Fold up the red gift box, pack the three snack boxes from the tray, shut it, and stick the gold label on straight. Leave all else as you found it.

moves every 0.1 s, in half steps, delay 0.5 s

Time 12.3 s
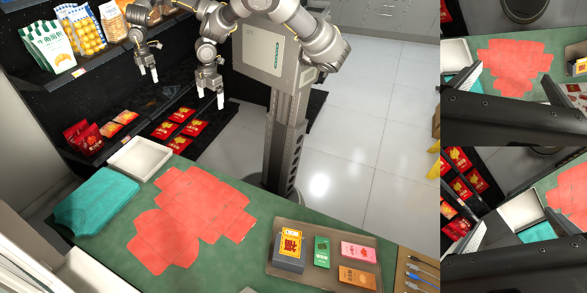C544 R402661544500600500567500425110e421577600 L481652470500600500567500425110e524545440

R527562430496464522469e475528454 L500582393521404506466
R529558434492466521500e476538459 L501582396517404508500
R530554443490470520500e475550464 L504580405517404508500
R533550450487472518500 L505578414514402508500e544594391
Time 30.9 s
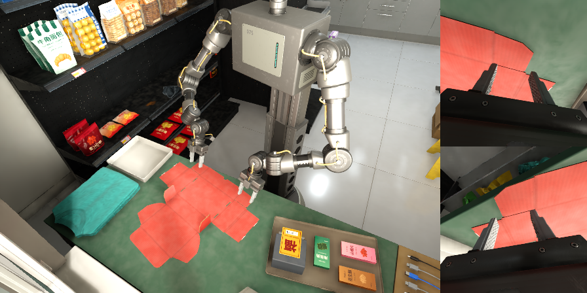C544 R451762488482594470573493432060e445682572 L514762430472594480573507432059e600690423

R512506491 L492506511
R510498493 L491498508
R508492493500500500500 L494492505500502500500
R508480493502500501500 L494480505498502499500e495498496
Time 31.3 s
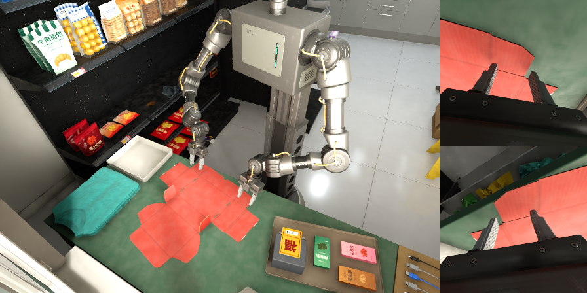C544 R451768487482594471573493432060e447683570 L513768429472594480573507432059e598690422

R509468492503500502500 L492468507497502498500
R513462490 L490462510
R514464488500500500500 L488464513500500500500
R515466486e499500494 L485466516
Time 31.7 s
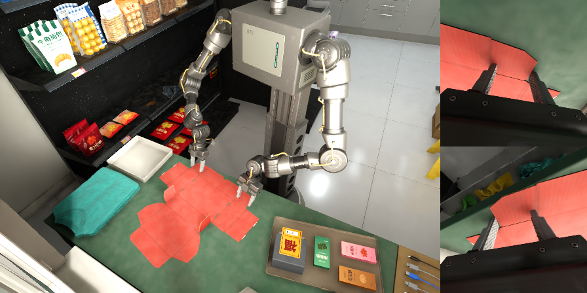C544 R452769486481594471573494432061e448684569 L512769430473594479573506432061e597691423

R512470487495500496500e497500498 L485470514504500505500
R498486499492500491500e488492516 L500486500508500509500
R482508514488500486500 L515508484513500512500
R478534516486500485500 L518536479514500515500
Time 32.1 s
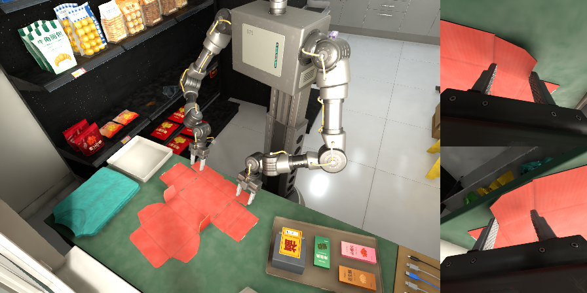C544 R453764486479594474573497432061e448684568 L512764431474594477573503432061e596691423

R484550511487500488500 L512552484512500514500
R500542497489500492500 L498542499507500510500
R510518490494500495500 L490516507505500506500
R515482484495500494500 L485480514505500506500
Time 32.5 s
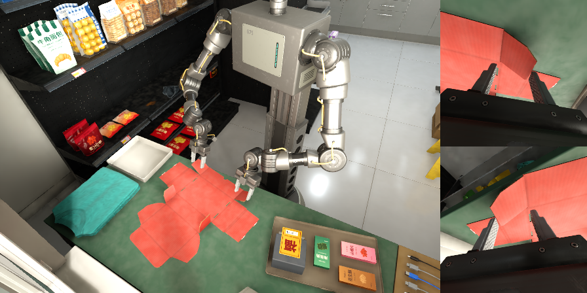C544 R453760485481594471573493432060e446683570 L511759432472594479573507432060e599691425

R518456483492500491500 L482456514508500509500e504496495
R524440475490498490500 L473442522510502510500
R534442468490498490500 L466444532510502510500
R554458465491500496500e505506486 L462456551506500509500
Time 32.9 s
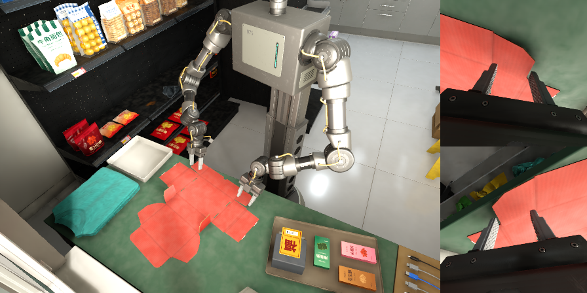C544 R451767486488592464572483432060e447683573 L512767430465592486572517433060e602690423

R566474465492502501500 L460474563498498509500
R566490455 L449488562
R553502442 L438502549
R543524440 L437524538
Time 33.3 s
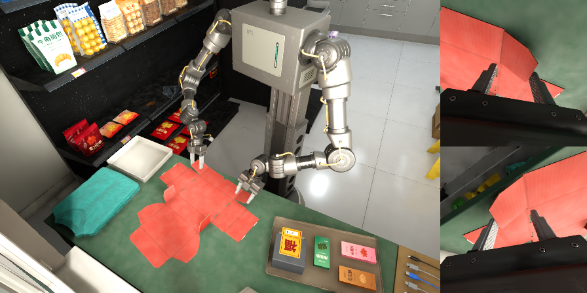C544 R454759484492591460571477433061e446682574 L509760432461591489571522433061e602690423

R540546447 L447546538e438508516
R534552461 L460552533
R529544472 L471542528
R519524484 L484526518
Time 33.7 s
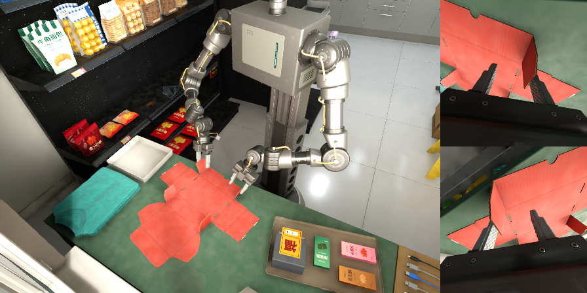C544 R465755476492590457570474434060e450686568 L501755442457590489571526434060e595693428

R508504496 L494504508
R488466513e482490517 L513466490
R472428527e468482533 L528428473500500500500
R460404540505500506500e466480532 L543406462495500494500
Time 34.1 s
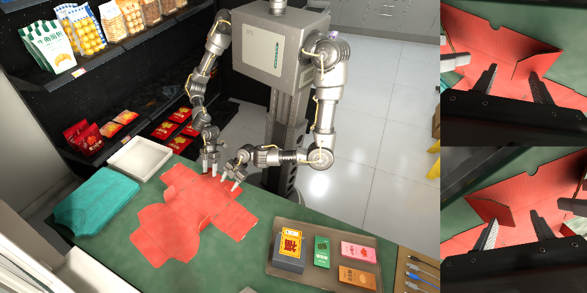C544 R472763467492590457570475434060e456689559 L491763449457590489571526434060e585695431

R459404544512500511500e479490514 L546404462490500487500
R469434532512500511500 L533434472488500489500
R484470515507500508500 L516470485
hold
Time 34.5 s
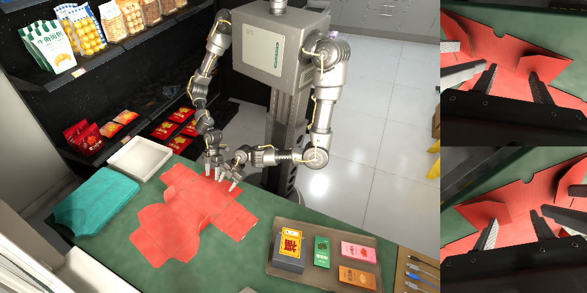C544 R472761467492590457570474434060e454688561 L491761449457590489570526434059e588694430

hold
hold
L502500501
hold
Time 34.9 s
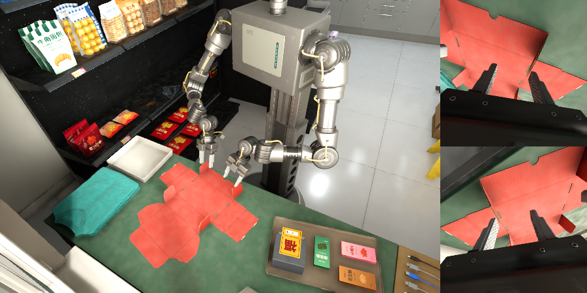C544 R466746473487591461572482433060e452687563 L498746444462591484571519433059e592696434

L502500501
hold
hold
R499502454495500496460 L525500506500500497460
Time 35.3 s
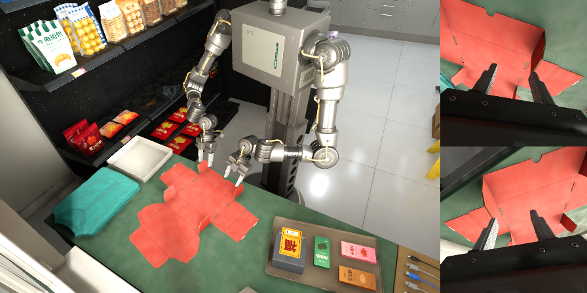C544 R466746473486591462572483433060e452687563 L498746443462591484572518433059e592696434

R501502408493500492460 L548498513499500494460
R502500374492500491460 L564500518498500493460
R506500372492500491460 L562500514498500493500
R505504374492500491461e513484400 L559504514499500494500
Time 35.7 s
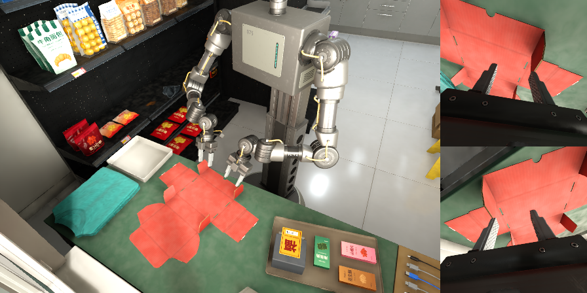C544 R466746473486591462572483433060e452687563 L498746443462591484572518433059e593696434

R504510381493500490500e513478402 L550510517499500494500
R507528400494498488500 L532526514501500496460
R514554421496496485500 L515544506500500497467
R518582446499496484500 L504560501
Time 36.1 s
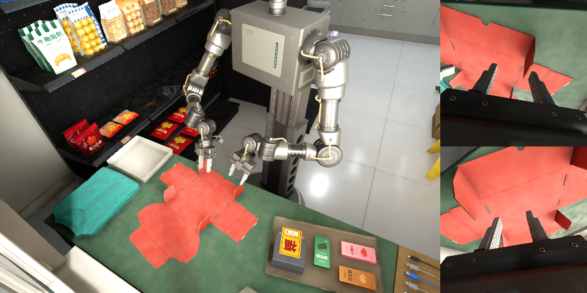C544 R466747457490590458571477433032e454687548 L507746446465592483572515432059e600696435

R521594466500496483500 L502562497e466474439
R518586483502496487500 L501564498e470484463
R512564494 L500558500e474492481
R504538501500498497500 L498536499e486498495
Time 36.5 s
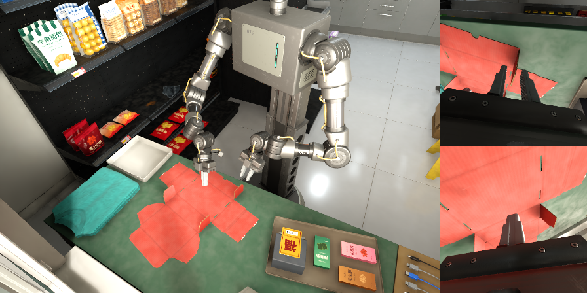C544 R467750436497589455569469435000e458683531 L515749448468593483573513432019e603693428

R502524504 L492504494501500498500e498502506
R501514506 L484472488504502498500
L477454478505502496500
L471448468
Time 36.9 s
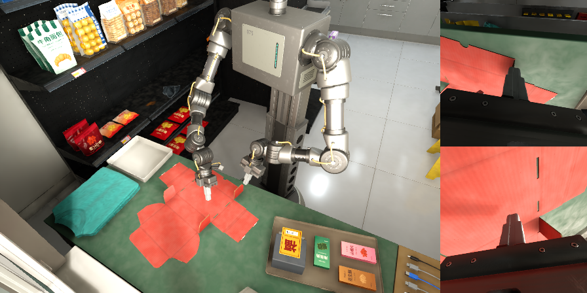C544 R471767429507589456568463436000e465682520 L515762448468593483573512432000e597689420

L466450459502500497500
L459458454502500497500
L456468449504500495500
L452480444504500495500
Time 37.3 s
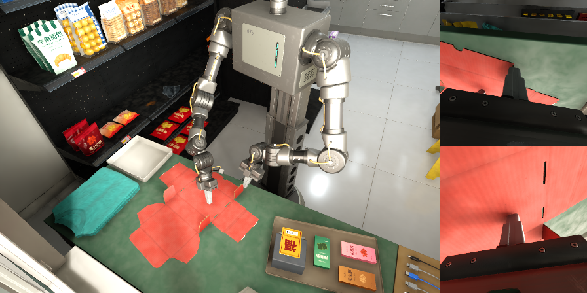C544 R471769429507589454568462437000e466682519 L514761447469594484572512432000e597690423

L449488444504500495500
L450500443504500495500
L449510444505500494500e434486471
L454522445505500494500e444480455
